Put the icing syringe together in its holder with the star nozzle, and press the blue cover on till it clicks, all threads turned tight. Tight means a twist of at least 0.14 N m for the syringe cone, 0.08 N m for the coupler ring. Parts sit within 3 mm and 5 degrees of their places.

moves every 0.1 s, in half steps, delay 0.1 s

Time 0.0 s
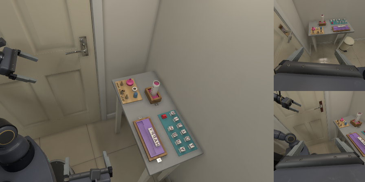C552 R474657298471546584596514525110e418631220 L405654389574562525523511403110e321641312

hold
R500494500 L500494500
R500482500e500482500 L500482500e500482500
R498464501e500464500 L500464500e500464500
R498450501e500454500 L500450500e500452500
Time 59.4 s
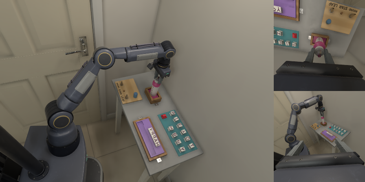C552 R508639269514546588596514477110e422612226 L552695424500600500475500597032e477640403

L497500501500612500500
L498500499502612501500
L498500499500614500500
L497500501501614498500
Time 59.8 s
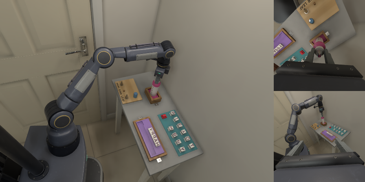C552 R508639269514546588596514477110e422612226 L552695424500600500551500586032e476641405

L497500501501614498500
L499500502500614500500e499514512
L500500500500614500500
L500500500501614498500
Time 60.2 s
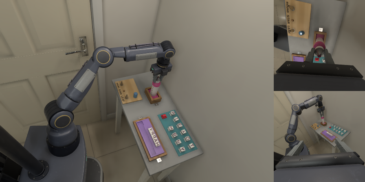C552 R508639268514546588596514477110e422612226 L552695424500600499597501523032e476643407

L498500499501614498500
L498500499501614498500
L498500499500614500500
L498500499500600500500e500514510
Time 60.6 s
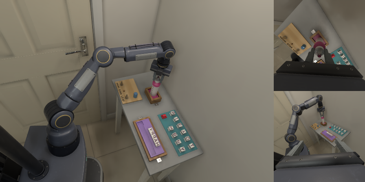C552 R508639269514546588596514477110e422612226 L552696424500600500584500446032e476644409

L500500500500578500510
L500500500500546500508
L498500499
hold
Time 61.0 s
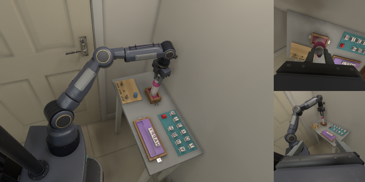C552 R508639269514546588596514477110e422612226 L552696424499600500550500414042e476646410

hold
hold
hold
hold
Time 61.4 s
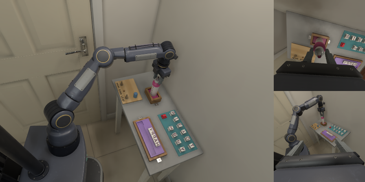C552 R508639269514546588596514477110e422612226 L552696424499600500551500414040e476646410

hold
hold
hold
L498498499500472500500
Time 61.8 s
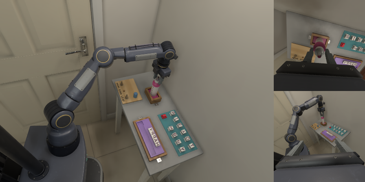C552 R508639269514546588596514477110e422612226 L552696424499600500551500414040e476646410

L498498499500440500500
L498498499501412498500
L497498501501396498500
L497498501500388500500
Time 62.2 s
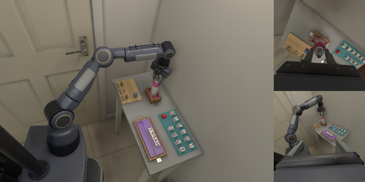C552 R508639269514546588596514477110e422612226 L552696424500600500588500453040e476644409

L498498499498386499500
L499498497500386500500e501496496
L498498499500386500500
L497498501500386500500
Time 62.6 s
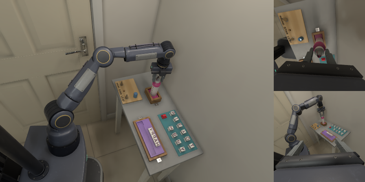C552 R508639269514546588596514477110e422612226 L552696424500600500595500531040e476643407

L497498501500386500500
L498498499500386500500
L498498499500386500500
L498498499500386500500
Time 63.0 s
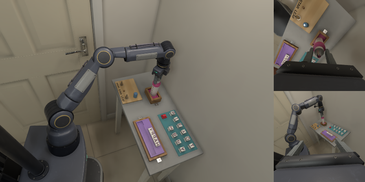C552 R508639269514546588596514477110e422612226 L552696424500600500544500590040e476641405

L498498499500386500500e503496492
L498498499500384500500
L497498501500388500500
L498498499500388500500
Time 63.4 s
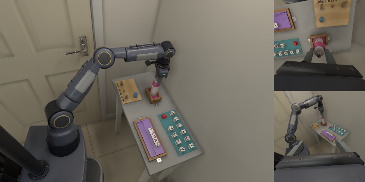C552 R508639269514546588596514477110e422612226 L552696424500600500466500594040e477639403

L498498499500386500500
L498498499500386500500
L498496499500386500500e503496492
L498498499500386500500
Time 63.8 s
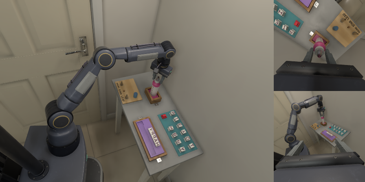C552 R508639269514546588596514477110e422612226 L552696424500600500409500541040e477638401

L498498499500388500500
L498498499500402500500
L497498501500420500500
L497498501500454500500
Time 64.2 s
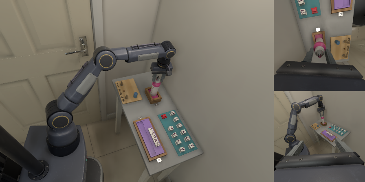C552 R508639269514546588596514477110e422612226 L552696424500600500404500474040e478637399

hold
hold
L497498498500500500487
hold
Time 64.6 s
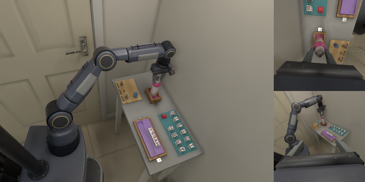C552 R508639269514546588596514477110e422612226 L552696424500600500406500466040e478637399

L498498499
hold
hold
hold
L498500499501530498500
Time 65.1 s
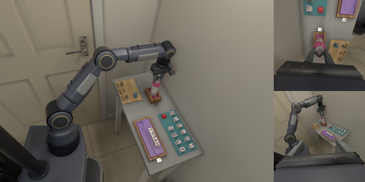C552 R508639269514546588596514477110e422612226 L552696424500600500406499466032e478637398

L498500499501562498500
L498500499500590500500
L500500500500602500500e497512515
L498500499500612500500
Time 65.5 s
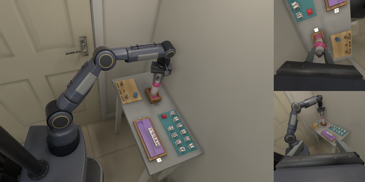C552 R508639269514546588596514477110e422612226 L552696424500600500402500520032e478638400

L497500501500614500500
L497500501500612500500
L497500501500614500500
L498500499500614500500
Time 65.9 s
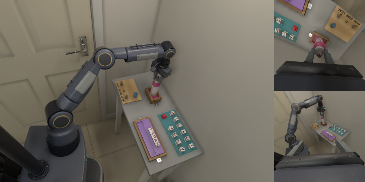C552 R508639269514546588596514477110e422612226 L552696424500600500446500584032e477639402

L498500499500616500500
L498500499500612500500
L498500499500614500500e497514515
L498500499500612500500
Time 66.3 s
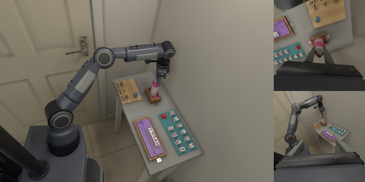C552 R508639269514546588596514477110e422612226 L552696424500600500523500597032e476640404

L497500501500614500500
L498500499500612500500
L497500501500616500500
L498500499500616500500
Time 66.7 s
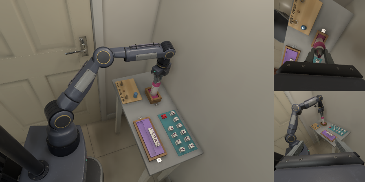C552 R508639269514546588596514477110e422612226 L552696424500600500586500550032e476642407

L498500499500614500500
L498500499500614500500
L499500502500614500500e501514513
L497500501500612500500
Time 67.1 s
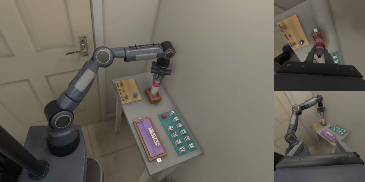C552 R508639269514546588596514477110e422612226 L552696424500600500596500473032e476644408

L498500499500610500500
L498500499500598500500
L498500499500578500510
L497500501500548500509
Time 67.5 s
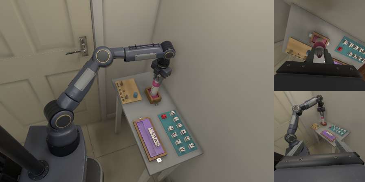C552 R508639269514546588596514477110e422612226 L552696424500600500558500418032e476645410

L498500499500520500500
hold
hold
L498498499
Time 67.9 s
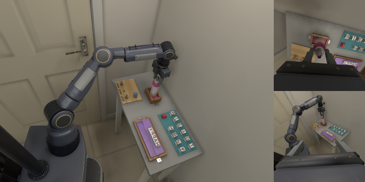C552 R508639269514546588596514477110e422612226 L552696424500600500550500413041e476646410

hold
hold
L498498499500472500500
L498498499500440500500
L498498499500412500500e499498497
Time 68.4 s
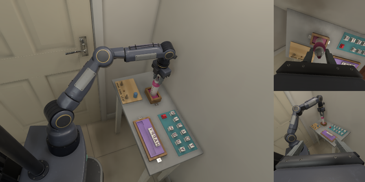C552 R508639269514546588596514477110e422612226 L552696424500600500566500425041e476645409

L497498501500398500500
L497498501500390500500
L498496499501388498500
L498496499501386498500
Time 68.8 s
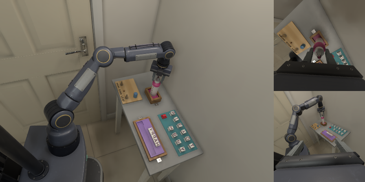C552 R508639269514546588596514477110e422612226 L552696424500600500599500490041e476643408

L498498499500390500500
L498500499500390500500e505498493
L498498499500388500500
L497498498500390500500
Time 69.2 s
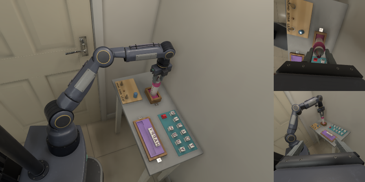C552 R508639269514546588596514477110e422612226 L552696424500600500578500563041e476642406

L498496499500388500500
L498498499500388500500
L498498499500388500500
L498498499500388500500
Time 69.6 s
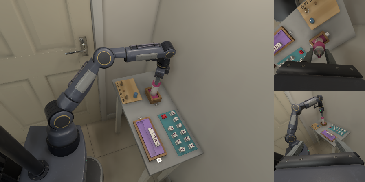C552 R508639269514546588596514477110e422612226 L552696424500600500509500600041e477640404

L497498501500390500500e501498496
L498498499500386500500
L497500501500390500500
L498498499501390498500
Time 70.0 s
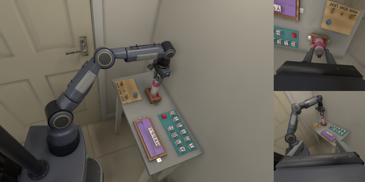C552 R508639269514546588596514477110e422612226 L552696424500600500436500577041e477639402

L497498498501390498500
L497498498500386500500
L498498499500386500500
L500498500500388500500
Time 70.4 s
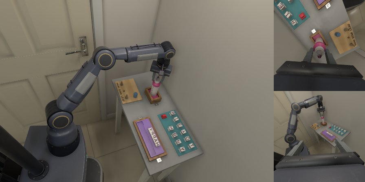C552 R508639269514546588596514477110e422612226 L552696424499600500400499509041e478637400

L497498501501392498500
L497498501501402498500e501498496
L498498499500424500500
L498500499498456499500
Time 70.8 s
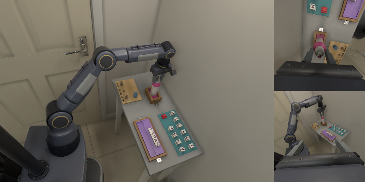C552 R508639269515546588596514477110e422612226 L552696424500600500417500445041e478637398

hold
L497498501500496500500
L497498501500500500486
hold
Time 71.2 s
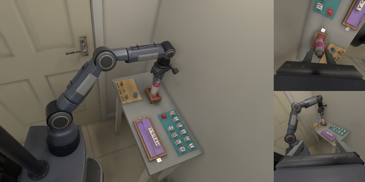C552 R508639269514546588596514477110e422612226 L552696424500600500421500438041e478637398

hold
hold
hold
hold
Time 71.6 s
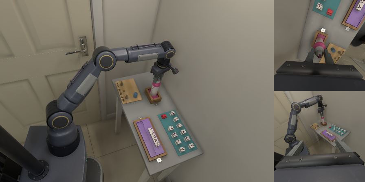C552 R508639269514546588596514477110e422612226 L552696424500600500421500439032e478636398

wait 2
L498498499500528500500
L498498499500560500500
L498498499500588500500
L498498499500602500500
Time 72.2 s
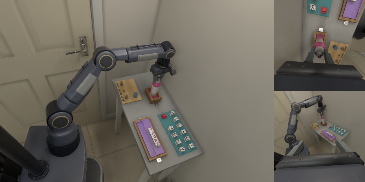C552 R508639269514546588596514477110e422612226 L552696424500600500404500471032e478637399

L498498499500608500500
L498498499500612500500
L497498501500610500500
L498498499500614500500
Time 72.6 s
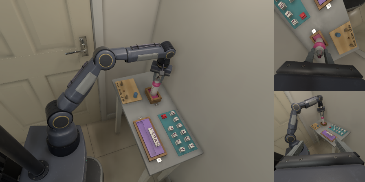C552 R508639269514546588596514477110e422612226 L552696424500600500411500546032e477638401

L498498499501612498500e496508517
L498498499501614498500
L497498501500614500500
L498498499500612500500
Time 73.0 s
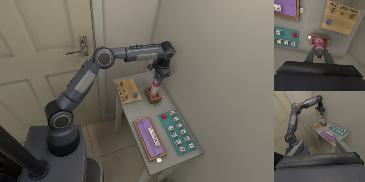C552 R508639269514546588596514477110e422612226 L552696424500600500470500595032e476640404

L498498499500612500500
L498498499500612500500
L497500501500612500500
L498500499500612500500
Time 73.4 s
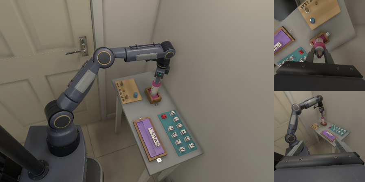C552 R508639269514546588596514477110e422612226 L552696424500600499547501588032e476641405

L498498499501614498500e498512513
L498498499501612498500
L497498501500614500500
L498498499500612500500
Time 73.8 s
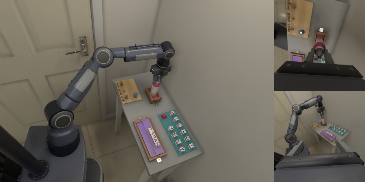C552 R508639269514546588596514477110e422612226 L552696424500600500596500528032e476643407

L498498499501602498500
L498498499501594498500
L498498499500582500500
L498498499500574500500
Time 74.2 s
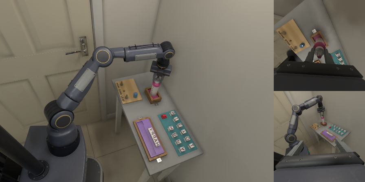C552 R508639269514546588596514477110e422612226 L552696424500600500593500463032e476644408

L498500499500560500500
L498500499500550500500e499510509
L498500499500530500500
hold
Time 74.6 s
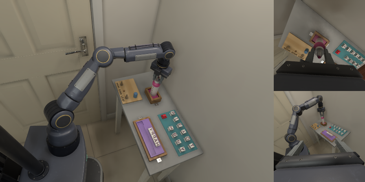C552 R508639269514546588596514477110e422612226 L552697424500600500576500434033e475646410

hold
hold
hold
L498498499500502500510
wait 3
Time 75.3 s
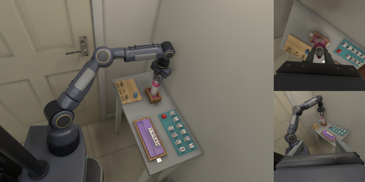C552 R508639269514546588596514477110e422612226 L552697424500600500575500433039e476646410

hold
hold
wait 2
L498490499500494500500
L498478499500486500500
